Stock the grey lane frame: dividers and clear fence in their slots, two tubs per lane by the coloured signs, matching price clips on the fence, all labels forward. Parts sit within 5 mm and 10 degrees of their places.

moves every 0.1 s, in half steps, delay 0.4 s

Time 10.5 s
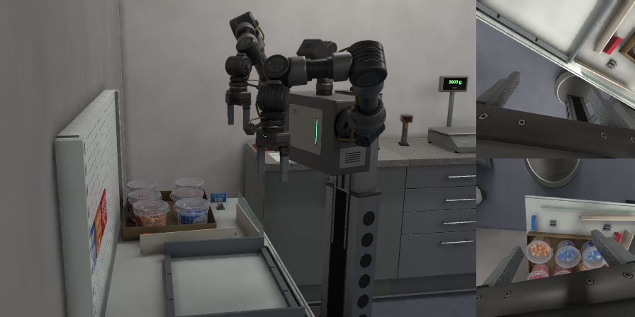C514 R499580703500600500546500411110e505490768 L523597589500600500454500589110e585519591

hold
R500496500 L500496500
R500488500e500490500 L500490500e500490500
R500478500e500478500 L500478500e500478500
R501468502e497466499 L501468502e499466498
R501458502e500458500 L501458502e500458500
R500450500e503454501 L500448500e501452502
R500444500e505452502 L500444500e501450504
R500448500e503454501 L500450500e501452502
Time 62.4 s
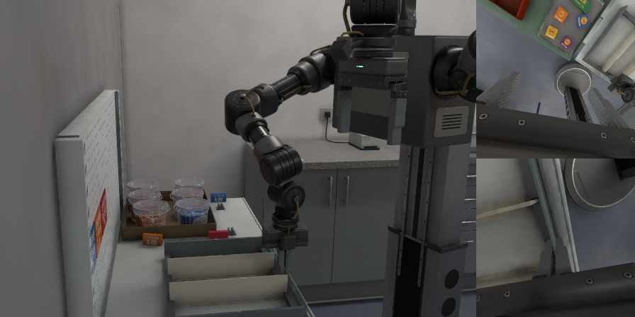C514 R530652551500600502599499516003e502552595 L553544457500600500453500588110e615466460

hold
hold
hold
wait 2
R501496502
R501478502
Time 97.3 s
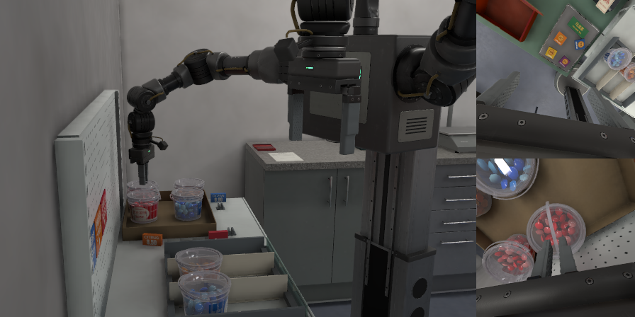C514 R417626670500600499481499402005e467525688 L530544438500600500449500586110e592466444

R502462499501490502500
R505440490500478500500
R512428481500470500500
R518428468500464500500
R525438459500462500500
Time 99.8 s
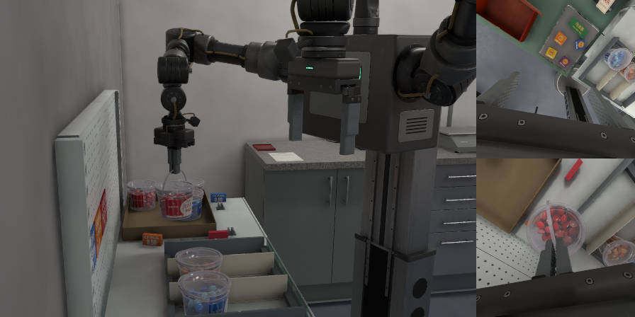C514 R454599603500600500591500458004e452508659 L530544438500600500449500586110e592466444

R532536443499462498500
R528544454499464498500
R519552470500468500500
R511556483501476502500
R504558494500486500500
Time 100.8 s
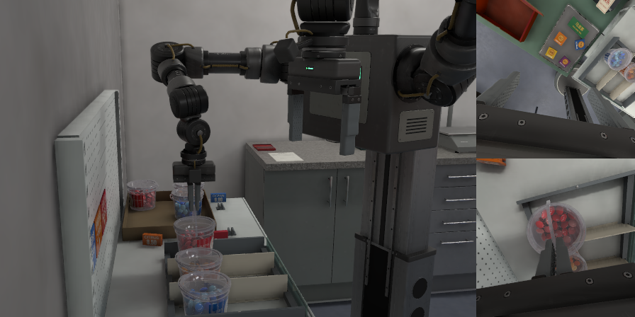C514 R470618575500600500599500517004e447521624 L530544437500600500449500586110e592466444

hold
hold
hold
hold
R501504502498500501510
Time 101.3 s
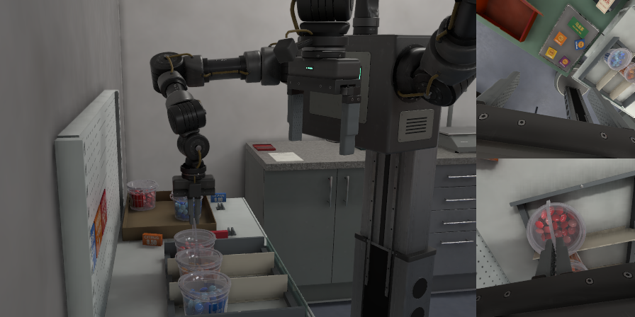C514 R470627576500600500599500517004e448527623 L530544438500600500449500586110e592466444

hold
R500504500
hold
hold
hold
R490496497
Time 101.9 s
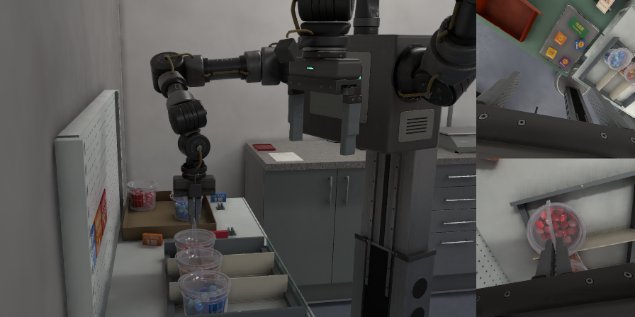C514 R470627576499600500599501517007e448527624 L530544437500600500449500586110e592466444

R472494493
R455494489
R445498489
R445506490
R454518491
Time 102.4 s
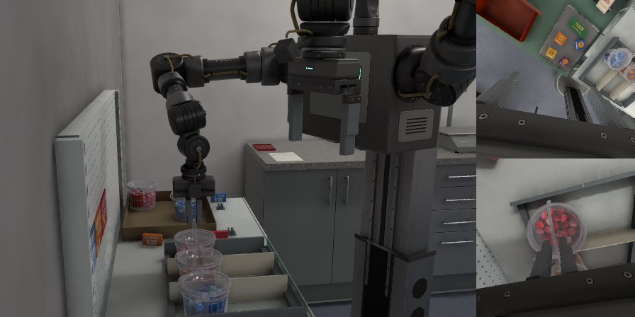C514 R469627575500600499599500517014e448528624 L530544438500600500449500586110e592466444

R468528495
R478532498
R482530498500500500500
R489524498
R496516500
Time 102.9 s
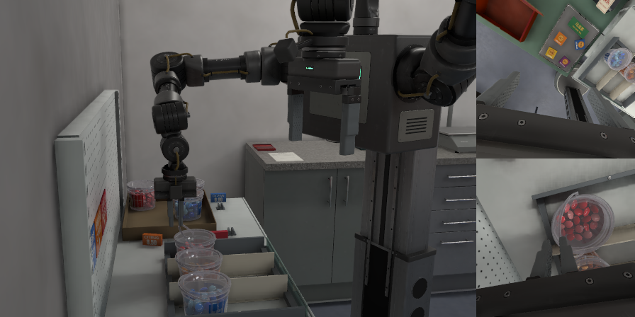C514 R456628573500600499599500517014e448528625 L530544438500600500449500586110e592466444

hold
R500502500
R500500500
hold
hold
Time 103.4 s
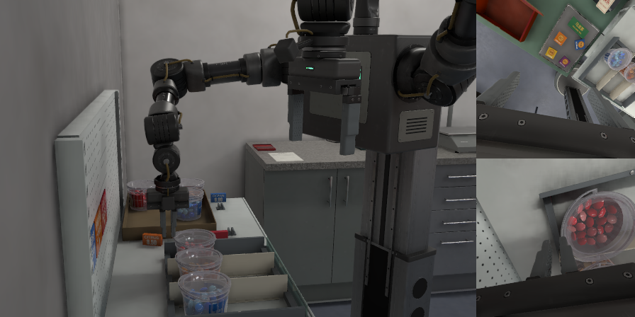C514 R452635572500600500599500517014e448532623 L530544438500600500449500586110e592466444

R499484503500504500500
R498470507500510500500
R494464519500522500500
R494468534500530500500e497478537
R488474549500536500500e498480552
R485480559500538500500e499482556
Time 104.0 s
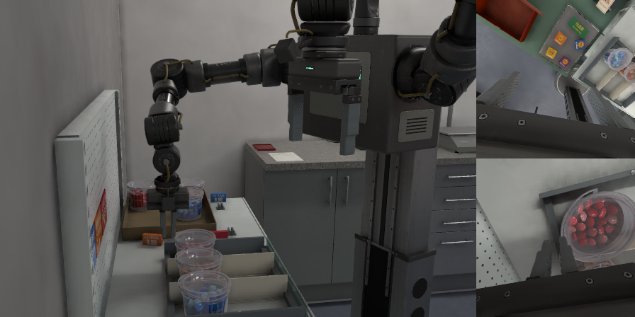C514 R452634572500600500599500516014e448532624 L530544437500600500449500586110e592466444

R483484564500540500500e502488563
R484488566500540500540
R484488566500538500540
R485492569500538500540
R483492570500538500540
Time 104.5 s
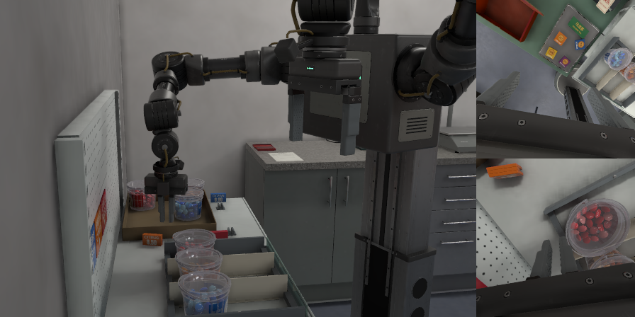C514 R450627582500600499599500489014e447527634 L530544437500600500449500586110e592466444

R482494573502540499537
R481494575500540500500
R481496575500540500500
R483498575500538500500e524494564
R481498575500538500500e524492559
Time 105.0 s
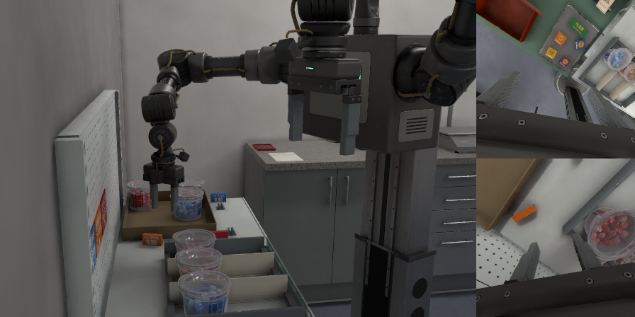C514 R445624599499600499590500456061e450525653 L530544438500600500449500586110e592466444

R481498575500538500500
R482500577500538500500
R482498577500538500500
R480500578500538500500
R482500577502540499500
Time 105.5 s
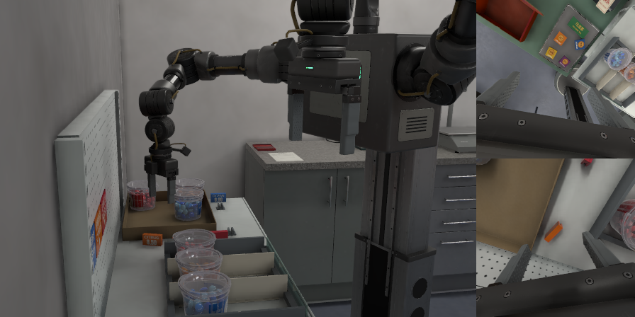C514 R440623619499600500569500427084e456524670 L530544438500600500449500586110e592466444

R482500577502540499500
R481500575500538500500
R482502577500538500500
R481502575500538500500
R481502575501538502500
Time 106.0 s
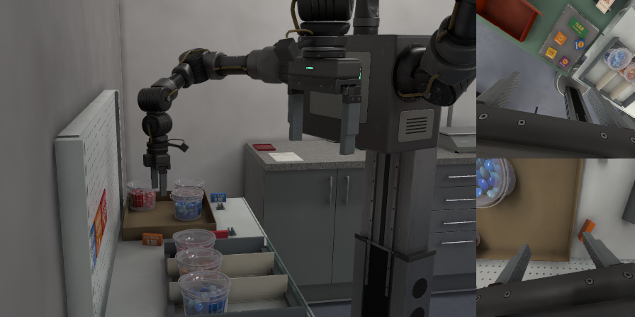C514 R435623639500600500539500408084e464525684 L530544438500600500449500586110e592466444

R481502575501540502500
R482504573500540500500
R482504573500538500500e513496517
R482504573500538500500
R481506571500538500500
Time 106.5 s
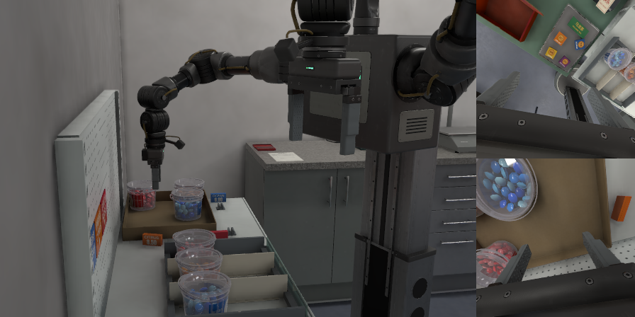C514 R430623659500600500505500400084e471525694 L530544438500600500449500586110e592466444

R483508570502538499500
R484510566503538501500
R485512559501536502500
R490512547500530500500
R491512533500524500500
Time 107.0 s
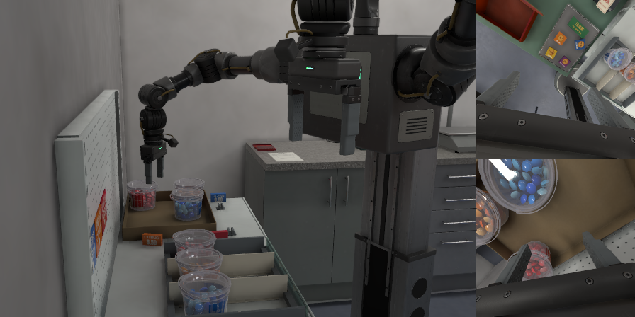C514 R426624678500600500470500405084e475525698 L530544438500600500449500586110e592466444

R494512519500516500500
R497512510500510500500
hold
hold
hold
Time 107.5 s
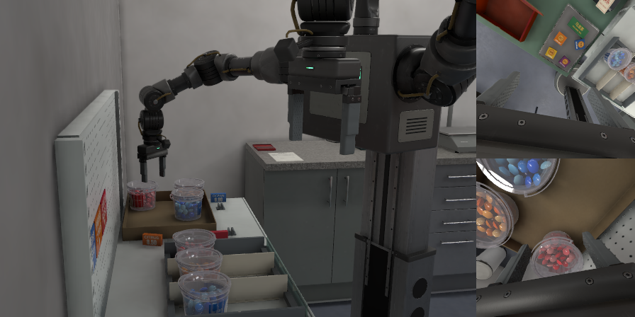C514 R422627691500600500444500417084e475527698 L530544438500600500449500586110e592466444

hold
R500526500
R499552498
R499562498
R497554499
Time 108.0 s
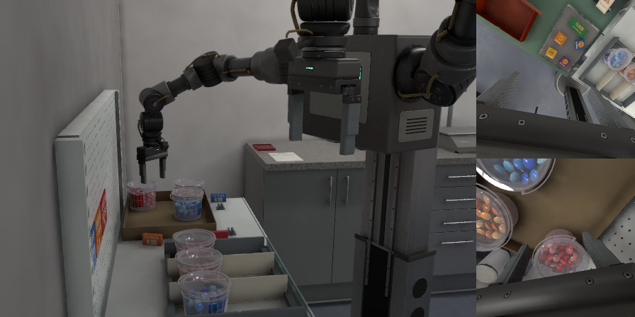C514 R422629693500600500440500420084e474528697 L530544438500600500449500586110e592466444

R496538501501502502500
R494522500
R494506500
R493492498
R494480500
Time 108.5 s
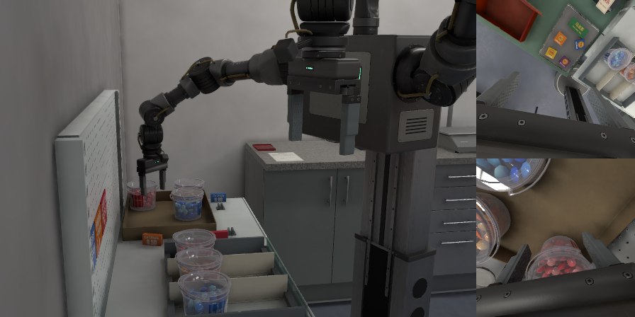C514 R421641692500600500440500420084e471533693 L530544438500600500449500586110e592466444

R494470500
R493464498e500476504
R490462497
R486462497
R482464496
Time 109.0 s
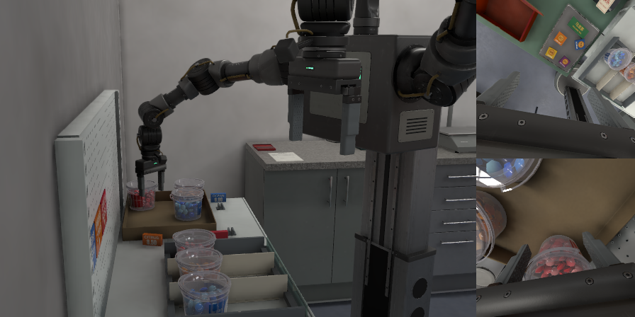C514 R420640693499600500440500420084e470534692 L530544438500600500449500586110e592466444

R474464493
R467466491
R464470490
R465476492
R482488503500506500500
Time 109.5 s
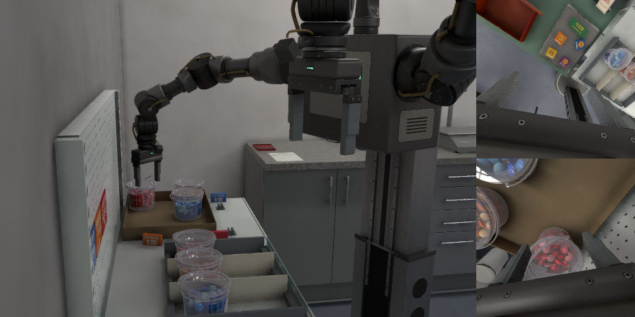C514 R416631692499600500440500420084e470529692 L530544438500600500449500586110e592466444

R498496518500514500460
R507502536500518500460
R505504549500520500460
R498506552500520500460
R491504546500520500460
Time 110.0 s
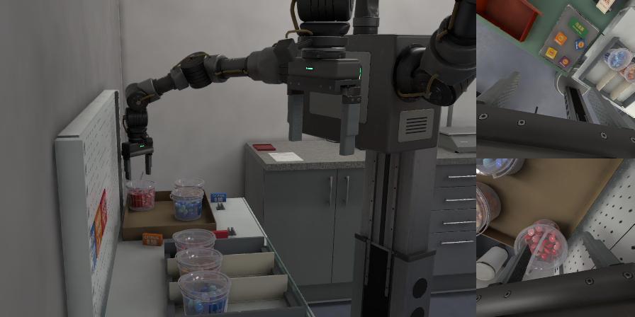C514 R409625691500600500437500422084e465528686 L530544437500600500449500586110e592466444

R492502531502518499460
R495500517502518499469
R498500507500516500500
R500500504500514500500
hold
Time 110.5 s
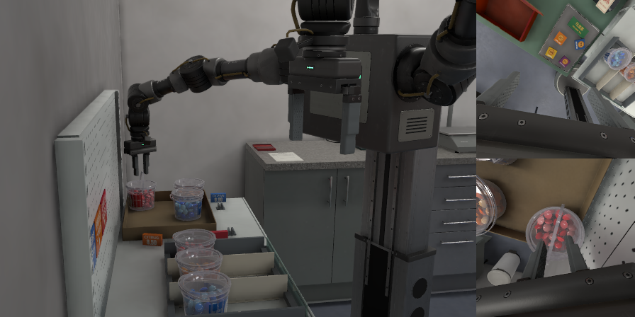C514 R409626702500600500425500434024e464531684 L530544438500600500449500586110e592466444

hold
hold
hold
R502480499500496500500
R501460497500488500500
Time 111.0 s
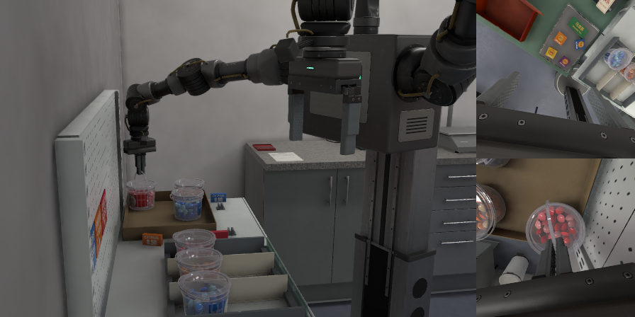C514 R408626704500600500418500443004e462534681 L530544438500600500449500586110e592466444

R505442492500478500500
R509434484500470500500
R514430474498464501500
R517436466498460501500
R521446460500458500500
R521454454500458500500
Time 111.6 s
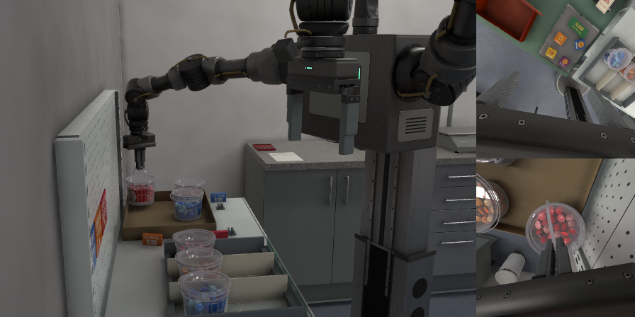C514 R408620703500600501423501436004e464529685 L530544438500600500449500586110e592466444

R524460449499460498500
R527462445499460498500
R529466440500460500500
R531472435500460500500
R534476432500460500500
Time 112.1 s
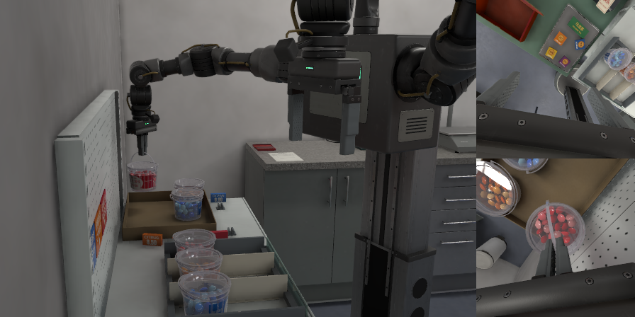C514 R413605695499600501450500413004e471520694 L530544438500600500449500586110e592466444

R534478432499460498500
R535480427497460499500
R535482423498460501500
R536488425500460500500e495482493
R537490422499460498500
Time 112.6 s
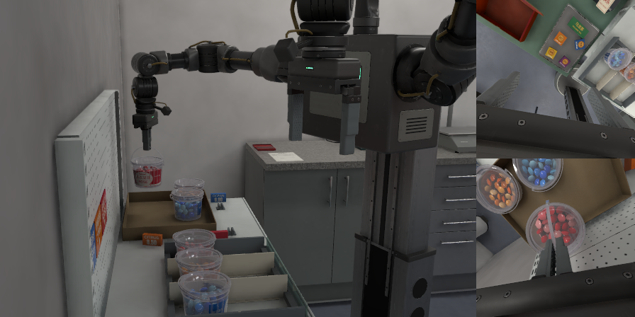C514 R420597679499600501484501401004e475518699 L530544438500600500449500586110e592466444

R538490420499460498500
R540492417500460500500
R540494417500460500500
R542494416497460499500
R541496414497460499500
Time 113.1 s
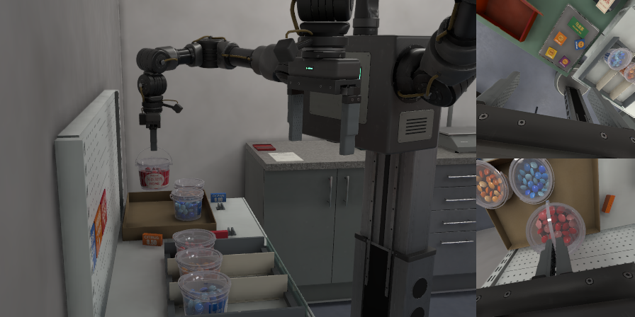C514 R429594660500600500521501402004e474513697 L530544438500600500449500586110e592466444

R542498412500460500500e464476449
R542498412500460500500e463474439
R540498413499460498500e463478439
R541498414499460498500e464484437
R541498414500460500500e464482430
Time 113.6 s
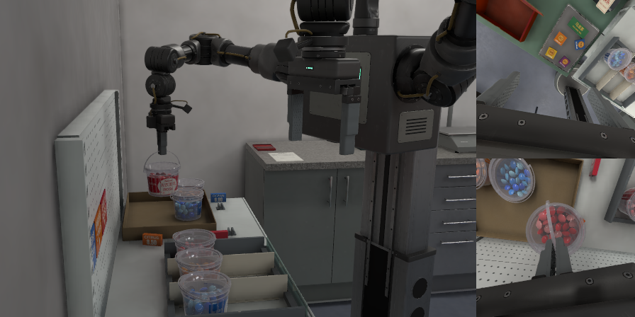C514 R440593638500600500554500416004e468510689 L530544438500600500449500586110e592466444

R542502416500460500500e466482419
R540502419499460498500e470484419
R540502417499460498500e471488417
R540502417498460501500e476492411
R540502417498458501500e479492410
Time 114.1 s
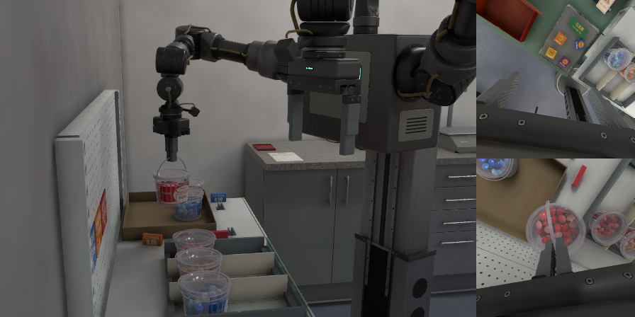C514 R450593616500600500581501441004e458505672 L530544438500600500449500586110e592466444

R539504422500460500500e484496410
R536506425500462500500e488498411
R534510432500464500500e491502418
R527512445500468500500e495504434
R521512458500474500500e496504450
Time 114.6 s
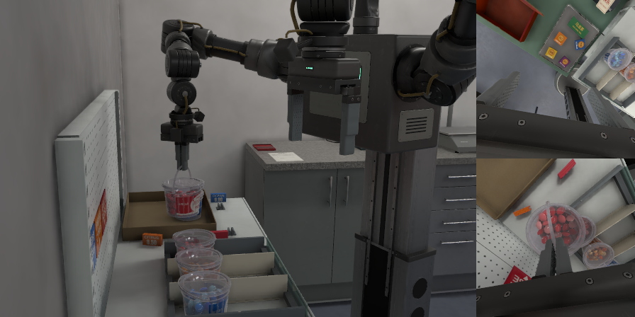C514 R461594594500600500597500474004e451502650 L530544438500600500449500586110e592466444

R513512476500482500500
R507508489500488500500
R503504497
hold
hold
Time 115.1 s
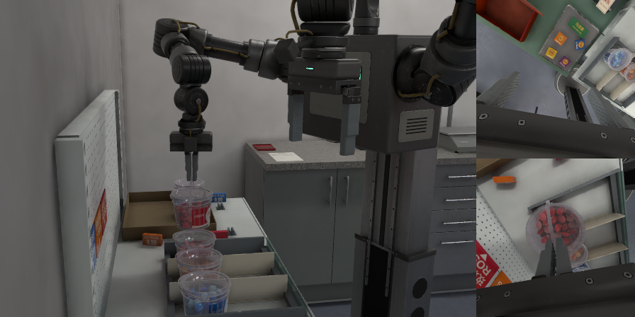C514 R469597578500600500600500504004e449503630 L530544437500600500449500586110e592466444

hold
B496500496
B485500483
B469501465
R506496511498500501500 L506494511 B455502448
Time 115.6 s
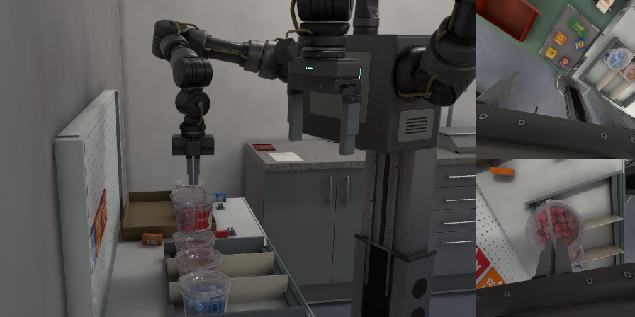C514 R469599577500600500600500509004e449504627 L530544438500600500449500586110e592466444

B447503439
B444503437
L509494507 B447503441
B456502452
B471501469
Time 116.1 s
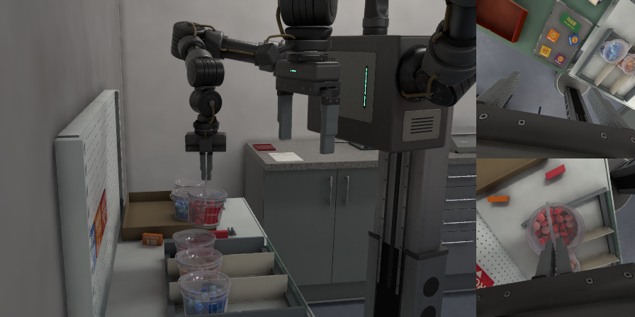C514 R480599595501600500600499499004e463504645 L525545450501600501459500591110e589466450

R488502485 L487510483 B487501488
R490502489 L491508486 B498500507
B502500527
R497498497 B502500544
B501500557
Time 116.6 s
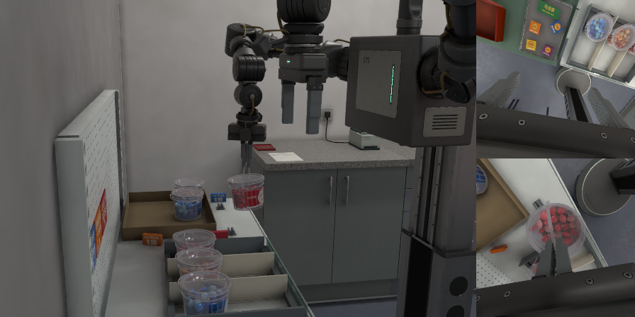C514 R507598625499600499598501482004e499504678 L526543475500600499475500597110e586466463

R509492495 L513496495 B501500566
B501501569
R501498497 B501501567
B501501558
B501501545
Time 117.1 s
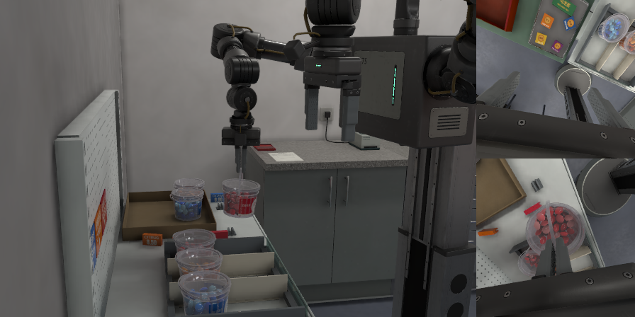C514 R502599608500600500600500495004e491504664 L542544462500600500462501593110e601466459

L498498507 B500501529
R500498506 B500501512
L498498505
R500498504
hold
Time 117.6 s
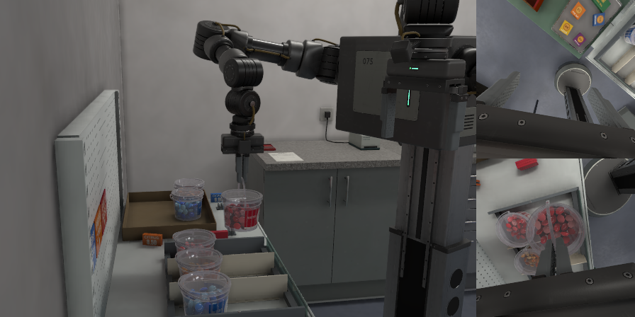C514 R502599581500600500599500516004e479504633 L572544447500600500444500583110e632466458

hold
hold
hold
hold
hold
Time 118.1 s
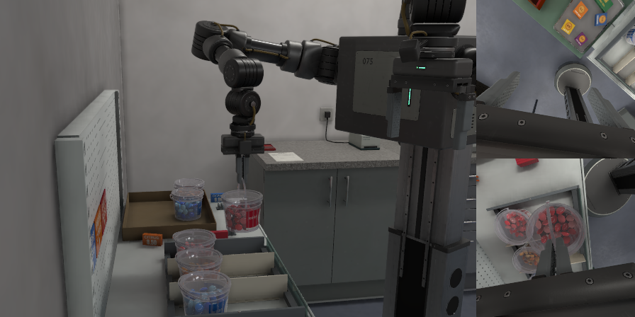C514 R502599581500600500599500517004e478504630 L573544447500600500443500582110e634466458

hold
B500500500
R500488500
R503470501
R503482501
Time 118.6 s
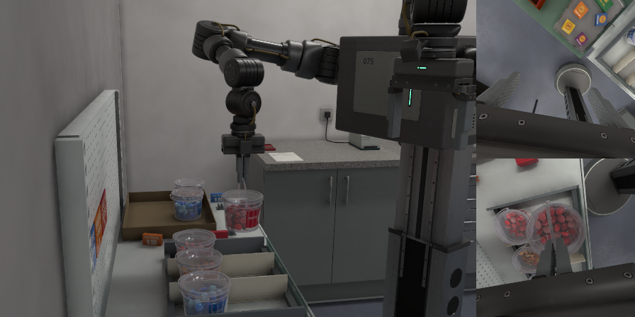C514 R502599581500600500599500517004e478504630 L573544447500600500443500582110e634466458

R503536501
R501586502
R498604501
R498598501e496568482
R501582502
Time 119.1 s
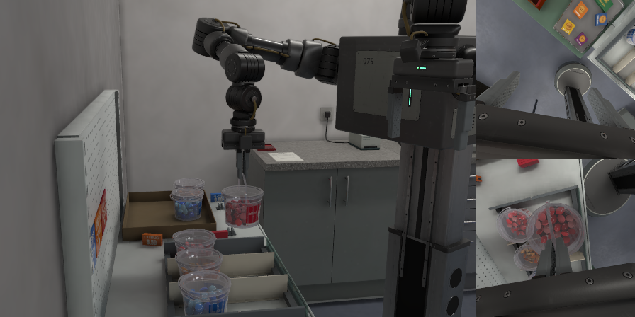C514 R503596581500600500599500517004e479502631 L573544447500600500443500582110e634466458

R503560501
R503542501
R501528502
R500518500
R499510498
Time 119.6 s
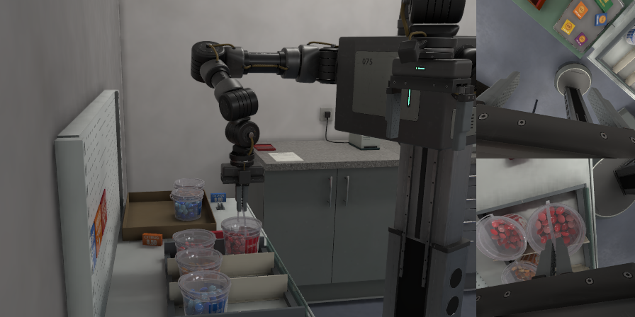C514 R502621581500600500599500517004e477519627 L573544447500600500443500582110e634466458

hold
hold
hold
hold
R501500502500500500510
